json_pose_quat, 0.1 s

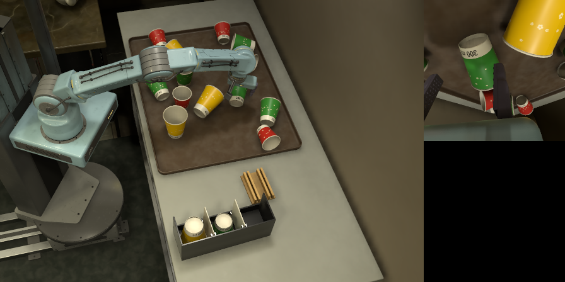R 620 318 943, -16 13 -98, -98 -17 13, 72. Base. Camera 831 -904 2335, -12 56 -82, 96 29 5
{"arm": {"position": [0.620, 0.318, 0.943], "rotation": [0.000, 0.759, -0.643, -0.104], "gripper": 0.072}, "base": [0.000, 0.000, 0.000]}

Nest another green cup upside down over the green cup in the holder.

{"arm": {"position": [0.613, 0.335, 0.907], "rotation": [0.001, 0.759, -0.642, -0.104]}}
